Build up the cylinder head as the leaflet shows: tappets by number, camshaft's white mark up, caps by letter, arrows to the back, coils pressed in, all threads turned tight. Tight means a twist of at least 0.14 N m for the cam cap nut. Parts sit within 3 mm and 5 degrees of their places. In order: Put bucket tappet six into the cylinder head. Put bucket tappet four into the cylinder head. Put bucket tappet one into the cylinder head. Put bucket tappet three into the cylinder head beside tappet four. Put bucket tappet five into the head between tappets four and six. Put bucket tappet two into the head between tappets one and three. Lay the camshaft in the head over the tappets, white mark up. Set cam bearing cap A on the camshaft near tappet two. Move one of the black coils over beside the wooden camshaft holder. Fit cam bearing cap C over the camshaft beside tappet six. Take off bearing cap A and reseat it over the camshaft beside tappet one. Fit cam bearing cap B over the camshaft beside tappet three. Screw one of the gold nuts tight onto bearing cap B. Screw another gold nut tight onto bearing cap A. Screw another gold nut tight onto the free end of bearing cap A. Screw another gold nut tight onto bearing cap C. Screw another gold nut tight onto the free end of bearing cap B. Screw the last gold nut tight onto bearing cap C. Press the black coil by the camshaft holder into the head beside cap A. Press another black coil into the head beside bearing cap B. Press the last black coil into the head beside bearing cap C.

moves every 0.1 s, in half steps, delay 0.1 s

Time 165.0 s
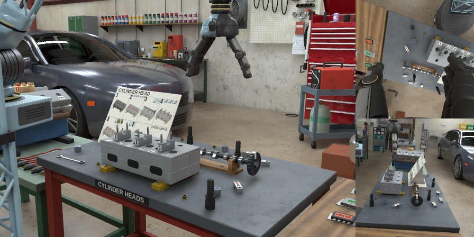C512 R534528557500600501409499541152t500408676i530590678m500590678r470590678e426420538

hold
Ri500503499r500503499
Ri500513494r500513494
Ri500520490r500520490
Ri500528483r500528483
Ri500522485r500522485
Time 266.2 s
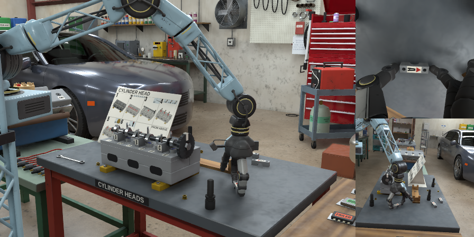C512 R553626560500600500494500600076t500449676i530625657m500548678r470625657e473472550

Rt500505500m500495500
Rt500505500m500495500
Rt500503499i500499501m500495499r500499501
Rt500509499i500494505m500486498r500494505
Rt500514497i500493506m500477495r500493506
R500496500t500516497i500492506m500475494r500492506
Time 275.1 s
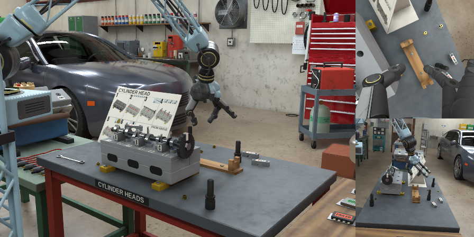C512 R526583622496594534593491535045t500465676i530624657m500533678r470624657e452439569

R611546509515520505500
R607544508514520507500
R599542505513518506500
R578534505510514504500
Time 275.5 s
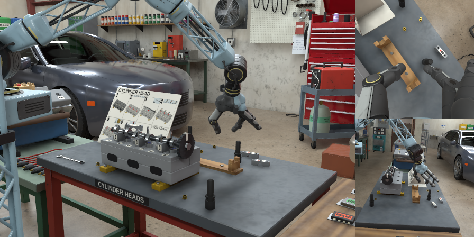C512 R553593624496589545598495519045t500465676i530624657m500533678r470624657e467461567

R552522505507510501500
R525516503
R507514501502502499500
R500510500
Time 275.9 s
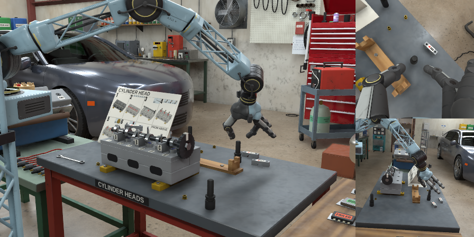C512 R565599624497587549599497512045t500465676i530625657m500533678r470624657e473475566

R498506501
R498504501
hold
hold
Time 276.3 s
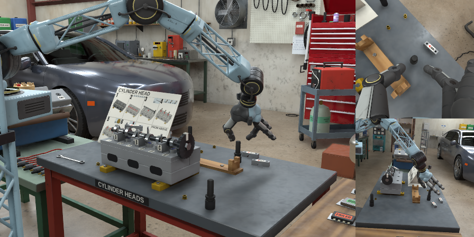C512 R565601624497587550599497512045t500465676i530625657m500533678r470624657e474476566

hold
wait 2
R501500502
hold
hold
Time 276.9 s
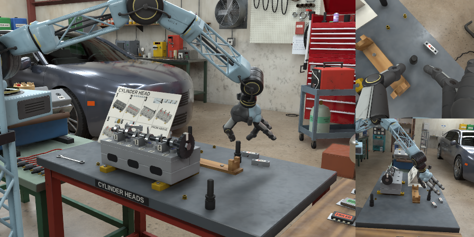C512 R566601625497587550599497512045t500465676i530625657m500533678r470624657e474476566

R498500501
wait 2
R497510510
R496526521
R495532526
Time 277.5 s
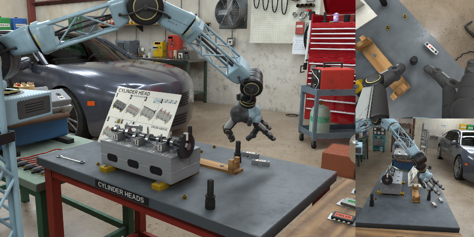C512 R565603626497587550599497512045t500465676i530625657m500533678r470624657e474477566

R497528520
R499520513
R498520512
R498520512
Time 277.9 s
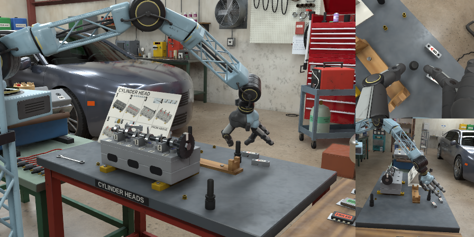C512 R565609630497587550599497512045t500465676i530625657m500533678r470624657e475481569

R498518512
R499512509
hold
hold
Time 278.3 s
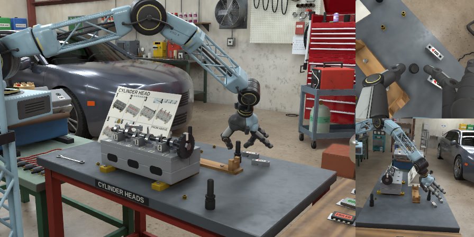C512 R564612632497587550599497512045t500465676i530625657m500533678r470624657e476484570

R499500498
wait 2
Rt500502500m500498500
Rt500504500m500495500
hold
